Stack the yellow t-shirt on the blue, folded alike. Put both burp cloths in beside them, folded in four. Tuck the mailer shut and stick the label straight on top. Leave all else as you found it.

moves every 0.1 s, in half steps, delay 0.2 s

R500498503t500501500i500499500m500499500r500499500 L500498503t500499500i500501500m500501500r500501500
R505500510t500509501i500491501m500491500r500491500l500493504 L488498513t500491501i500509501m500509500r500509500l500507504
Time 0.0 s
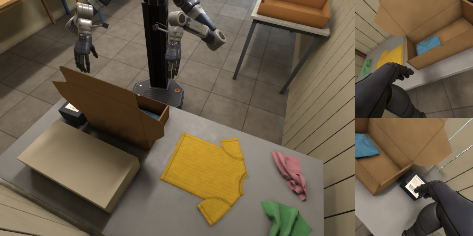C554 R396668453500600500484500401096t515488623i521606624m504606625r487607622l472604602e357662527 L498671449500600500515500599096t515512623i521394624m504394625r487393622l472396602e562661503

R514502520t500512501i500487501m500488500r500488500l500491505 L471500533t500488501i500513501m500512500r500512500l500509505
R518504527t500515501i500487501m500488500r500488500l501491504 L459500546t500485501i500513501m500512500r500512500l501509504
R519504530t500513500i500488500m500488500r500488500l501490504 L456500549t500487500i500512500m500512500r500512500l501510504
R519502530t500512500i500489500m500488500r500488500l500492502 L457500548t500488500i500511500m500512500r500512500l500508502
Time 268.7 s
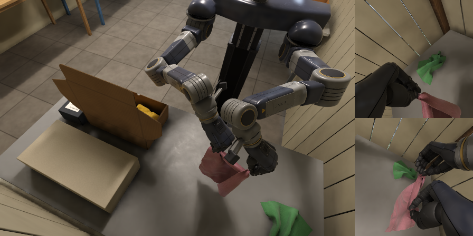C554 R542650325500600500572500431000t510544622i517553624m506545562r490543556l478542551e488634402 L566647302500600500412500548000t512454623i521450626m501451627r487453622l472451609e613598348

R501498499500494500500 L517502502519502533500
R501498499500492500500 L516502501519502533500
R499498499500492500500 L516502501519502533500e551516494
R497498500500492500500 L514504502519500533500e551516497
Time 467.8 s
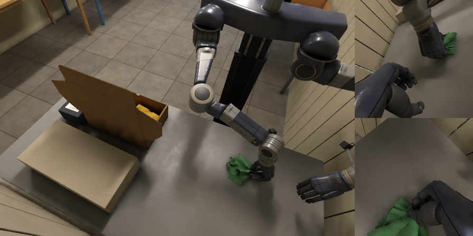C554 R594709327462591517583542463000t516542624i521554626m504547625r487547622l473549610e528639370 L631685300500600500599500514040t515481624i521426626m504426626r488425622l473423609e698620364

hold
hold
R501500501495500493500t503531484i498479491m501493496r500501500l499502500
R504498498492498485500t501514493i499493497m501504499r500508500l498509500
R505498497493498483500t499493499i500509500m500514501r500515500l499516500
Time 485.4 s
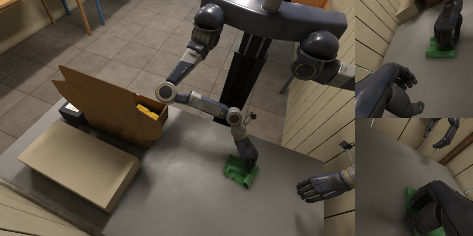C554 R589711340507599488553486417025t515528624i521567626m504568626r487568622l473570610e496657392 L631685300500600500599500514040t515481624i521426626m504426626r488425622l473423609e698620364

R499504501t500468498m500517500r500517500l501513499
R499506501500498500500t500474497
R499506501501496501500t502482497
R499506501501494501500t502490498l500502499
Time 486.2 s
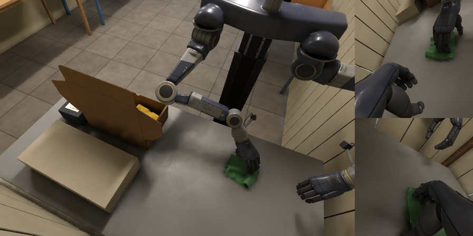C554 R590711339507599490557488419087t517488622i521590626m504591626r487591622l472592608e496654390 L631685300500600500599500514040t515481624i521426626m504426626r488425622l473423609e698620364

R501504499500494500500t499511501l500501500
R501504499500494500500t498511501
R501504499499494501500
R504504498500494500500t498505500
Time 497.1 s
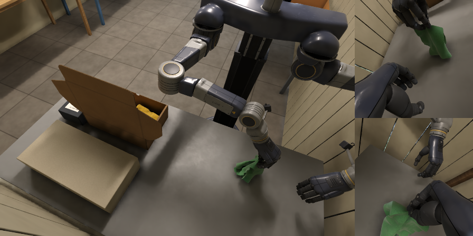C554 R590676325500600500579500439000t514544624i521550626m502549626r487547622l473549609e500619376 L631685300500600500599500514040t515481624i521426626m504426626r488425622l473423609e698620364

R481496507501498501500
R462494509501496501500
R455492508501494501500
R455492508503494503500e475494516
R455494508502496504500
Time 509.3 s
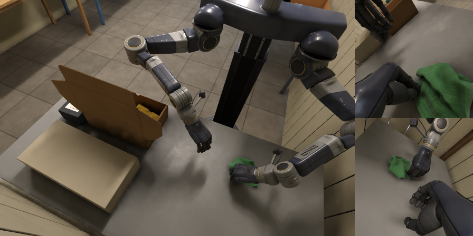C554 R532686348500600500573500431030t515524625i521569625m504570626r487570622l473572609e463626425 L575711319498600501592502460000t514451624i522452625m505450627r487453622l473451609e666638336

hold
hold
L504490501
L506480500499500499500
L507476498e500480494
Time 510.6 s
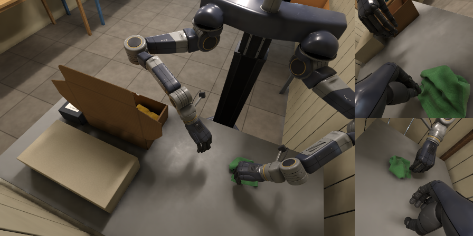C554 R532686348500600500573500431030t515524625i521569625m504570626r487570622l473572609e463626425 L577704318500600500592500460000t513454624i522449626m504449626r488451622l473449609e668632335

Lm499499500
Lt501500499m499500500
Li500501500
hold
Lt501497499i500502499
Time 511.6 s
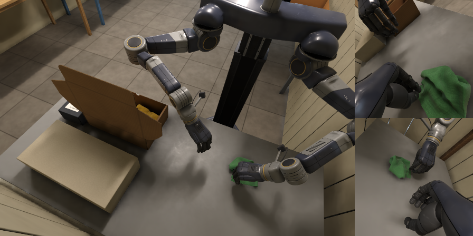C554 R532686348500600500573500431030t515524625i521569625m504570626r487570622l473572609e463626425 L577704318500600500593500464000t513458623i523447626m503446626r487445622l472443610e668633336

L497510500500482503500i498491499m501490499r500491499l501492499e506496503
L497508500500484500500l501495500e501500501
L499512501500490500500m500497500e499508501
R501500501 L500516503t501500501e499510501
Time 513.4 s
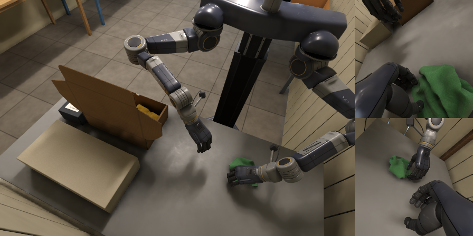C554 R532686348500600500573500431030t515524625i521569625m504570626r487570622l473572609e463626425 L576712318498600501598502480036t515479624i522427626m504428625r487427621l473425609e669635337

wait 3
Lt500496501i499507500m500505500r500505500l500504500
hold
L500502503t500495500i500507500m500506500r500505500l500504500
Lt500493500i500507500m500506500r500505500l500505500
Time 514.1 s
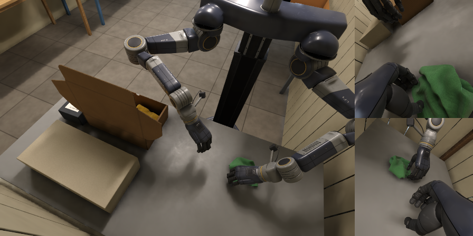C554 R532686348500600500573500431030t515524625i521569625m504570626r487570622l473572609e463626425 L576711318499600501598501480030t515477625i521433626m504431626r487431621l473428609e669635337

L500502503t500493500i500507500m500506500r500505500l500505500
Lt500494500i500507500m500506500r500505500l500505500
Lt500493499i500507499m500506499r500505500l500505500
Lt500493499i500507499m500506499r500505500l500506500
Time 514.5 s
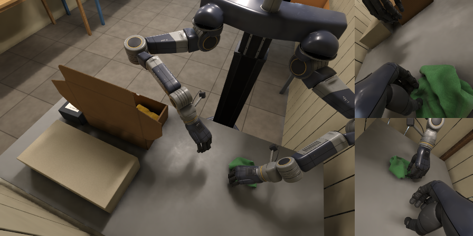C554 R532686348500600500573500431030t515524625i521569625m504570626r487570622l473572609e463626425 L576711318499600501598501480017t515471625i521440626m504438626r487436621l473433609e669635337

Li500507500m500505500r500505500l500506500
Lt500496500i500505500m500504500r500505500l500506500
Lt500495500i500507498m500505500r500505500l500506500
Lt500494500m500505500r500505500l500506500
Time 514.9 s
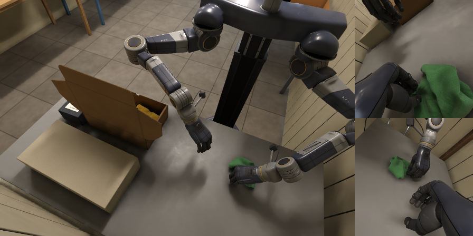C554 R532686348500600500573500431030t515524625i521569625m504570626r487570622l473572609e463626425 L576711318498600501598502480005t515466625i521447626m504445625r487443622l472441610e669635337

Lt501497499i500502499m500505500r500505500l500506500
Lm501506500r500505500l500506500
L503504500t502485496i499506498m501502499r500505500
Lt504471489i498513494m501505496
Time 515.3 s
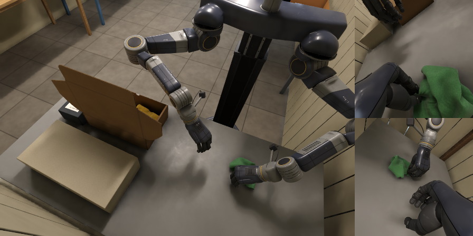C554 R532686348500600500573500431030t515524625i521569625m504570626r487570622l473572609e463626425 L576711318498600501598502480001t514467625i521452625m504451626r487450622l472449610e669635337

Lt506460481i497519490m501508494
Lt506460480i496521490
hold
L501504501
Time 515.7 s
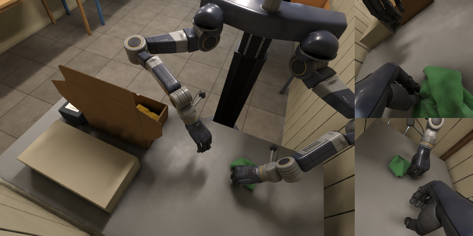C554 R532686348500600500573500431030t515524625i521569625m504570626r487570622l473572609e463626425 L576711318498600501598502480000t514462624i523451625m505450625r487453622l472451610e669635337

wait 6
L503502500
hold
L501504501
hold
hold
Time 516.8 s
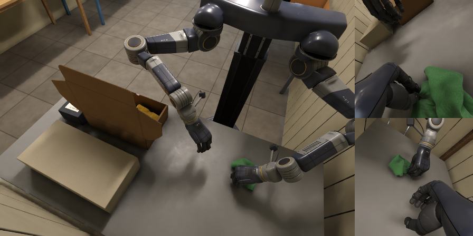C554 R532686348500600500573500431030t515524625i521569625m504570626r487570622l473572609e463626425 L576711318498600501598502480000t513461624i522451625m505450625r487453622l472451610e669635337

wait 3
L503490500
L505482497499502499500
L505476497499504499500
L506474500499504499500
L506474500
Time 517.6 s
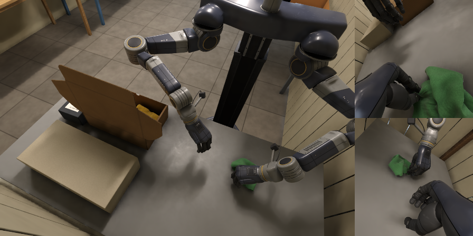C554 R532686348500600500573500431030t515524625i521569625m504570626r487570622l473572609e463626425 L577708318499600500598501478000t513461624i522451625m505450625r487453622l472451610e670634337

L504476498499502499500
L503484500
hold
hold
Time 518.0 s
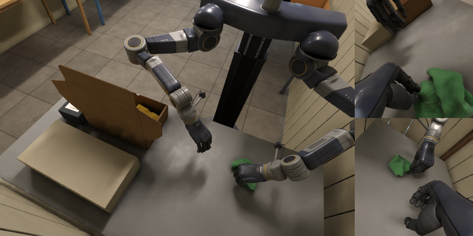C554 R532686348500600500573500431030t515524625i521569625m504570626r487570622l473572609e463626425 L578704317500600499597500477000t513461624i522451625m505450625r487453622l472451610e671631337

hold
hold
L507488498500502500500
L514478494e503488500
L516474491500502500500e509484502
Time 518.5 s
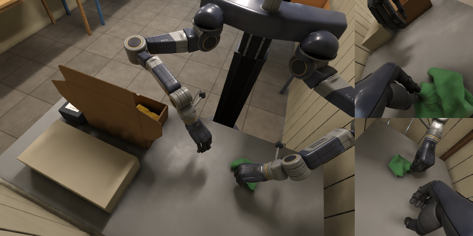C554 R532686348500600500573500431030t515524625i521569625m504570626r487570622l473572609e463626425 L578703317500600499597500476000t513461624i522451625m505450625r487453622l472451610e671630337

L518474492500504500500e506490503
L518476492e507494504
L518476492500502500500e506492503
L517476493501502501500e506490503
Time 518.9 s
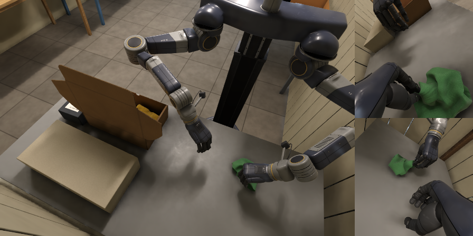C554 R532686348500600500573500431030t515524625i521569625m504570626r487570622l473572609e463626425 L582698315500600500597500474000t513461624i522451625m505449625r487453622l472451610e674628338

L518476492501502501500
L521480492500504500500
L522486490
L525488487500504500500
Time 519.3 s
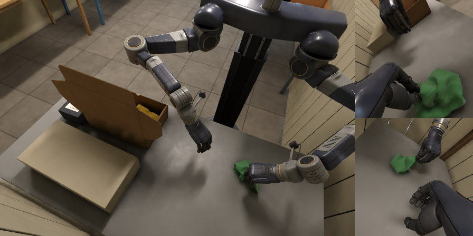C554 R532686348500600500573500431030t515524625i521569625m504570626r487570622l473572609e463626425 L586692313500600500596501472000t513461624i522451625m505449625r487453622l472451610e676626340

L526488489
L525488490500504500500
L525488490
L525488490500502497500
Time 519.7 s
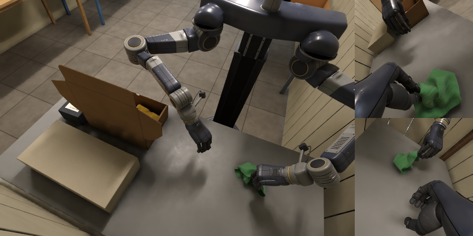C554 R532686348500600500573500431030t515524625i521569625m504570626r487570622l473572609e463626425 L591690310499600500595501470000t513461624i522451625m505449625r487453622l472451610e678626341

L525488490499504499500e506488503
L515492495
hold
hold
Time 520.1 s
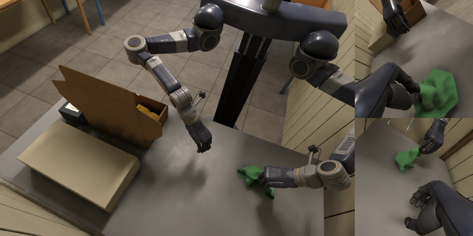C554 R532686348500600500573500431030t515524625i521569625m504570626r487570622l473572609e463627425 L596688308500600500595500468000t513461624i522451625m505449625r487453622l472451610e680624342

hold
hold
hold
hold
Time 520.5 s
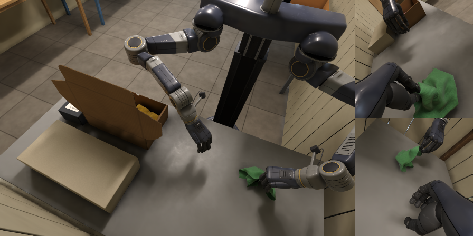C554 R532686348500600500573500431030t515524625i521569625m504570626r487570622l473572609e463626425 L596688308500600500595500467000t513461624i522451625m505449625r487453622l472451610e680624342

L500482503
L500464503
L500456503
L500458503
L500458503503500500500e498474496
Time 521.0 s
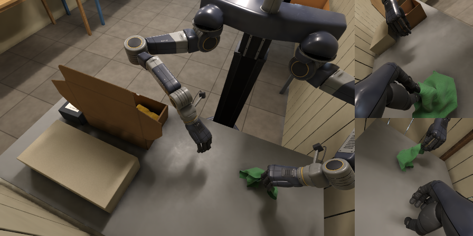C554 R532686348500600500573500431030t515524625i521569625m504570626r487570622l473572609e463626425 L596682308500600500595500468000t513461624i522451625m505449625r487453622l472451610e680621343

L500460503
L500460503500500500500
L500460503
L499456504
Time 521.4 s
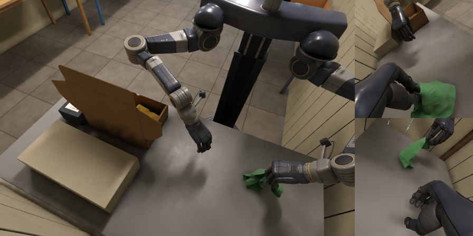C554 R532686348500600500573500431030t515524625i521569625m504570626r487570622l473572609e463626425 L596672308500600501595500468000t513461624i522451625m505449625r487453622l472451610e681616343

L496456507e494474497
L495458506
L495458506
L496456507
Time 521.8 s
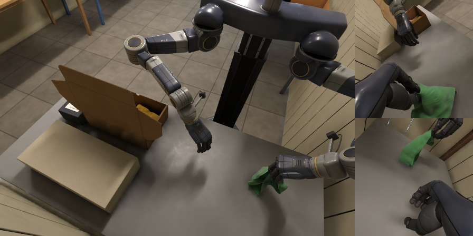C554 R532686348500600500573500431030t515524625i521569625m504570626r487570622l473572609e463626425 L596662309500600500595500468000t513461624i522451625m505449625r487453622l472451610e680611343

L496458507
L496458507e493474499
L497460506
L499474504
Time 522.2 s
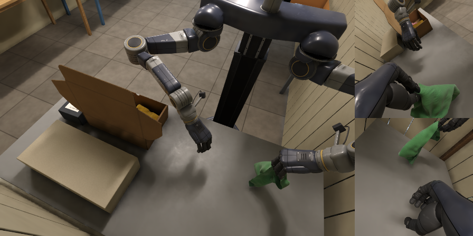C554 R532686348500600500573500431030t515524625i521569625m504570626r487570622l473572609e463626425 L595653310500600500595500468000t513461624i522451625m505449625r487453622l472451610e680607343

hold
hold
hold
hold
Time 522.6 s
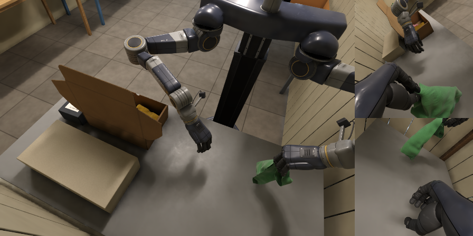C554 R532686348500600500573500431030t515524625i521569625m504570626r487570622l473572609e463626425 L595651310500600501595500468000t513461624i522451625m505449625r487453622l472451610e680605344

hold
hold
hold
hold
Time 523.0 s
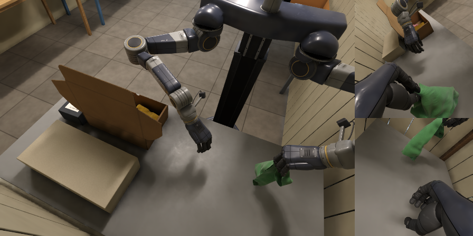C554 R532686348500600500573500431030t515524625i521569625m504570626r487570622l473572609e463626425 L595651310500600501595500468000t513461624i522451625m505449625r487453622l472451610e680605344

hold
hold
hold
hold
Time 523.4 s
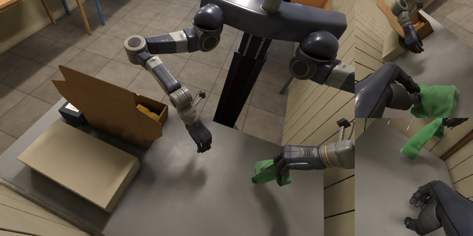C554 R532686348500600500573500431030t515524625i521569625m504570626r487570622l473572609e463626425 L595651310500600501595500468000t513461624i522451625m505449625r487453622l472451610e680605344

hold
hold
hold
hold
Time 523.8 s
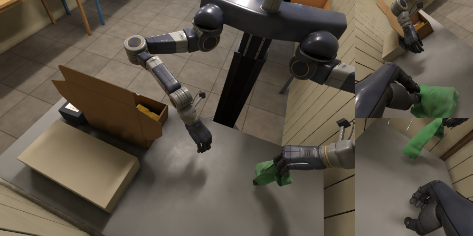C554 R532686348500600500573500431030t515524625i521569625m504570626r487570622l473572609e463626425 L595651310500600501595500468000t513461624i522451625m505449625r487453622l472451610e680605344

hold
hold
hold
hold
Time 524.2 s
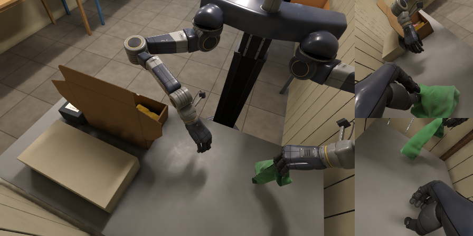C554 R532686348500600500573500431030t515524625i521569625m504570626r487570622l473572609e463626425 L595651310500600501595500468000t513461624i522451625m505449625r487453622l472451610e680605344

hold
hold
hold
hold
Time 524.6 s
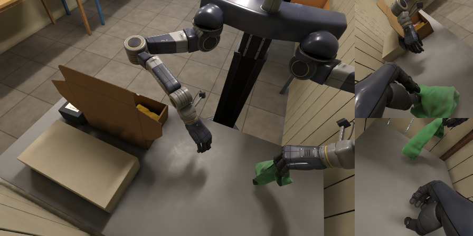C554 R532686348500600500573500431030t515524625i521569625m504570626r487570622l473572609e463626425 L595651310500600501595500468000t513461624i522451625m505449625r487453622l472451610e680605344

hold
hold
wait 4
L482500484500484500500e489516488
L467500465500470500500e482520481
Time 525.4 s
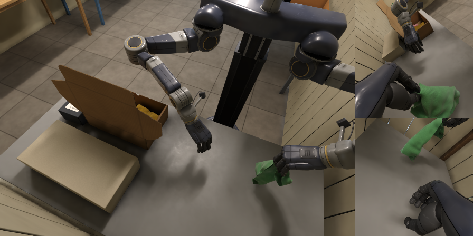C554 R532686348500600500573500431030t515524625i521569625m504570626r487570622l473572609e463626425 L595651310500600501595500468000t513461624i522451625m505449625r487453622l472451610e680605344

L461500460500466500500e475502480
L459502458499466499500e471486482
L461500460497468500500e472490483
L462498458499466501500e472508480
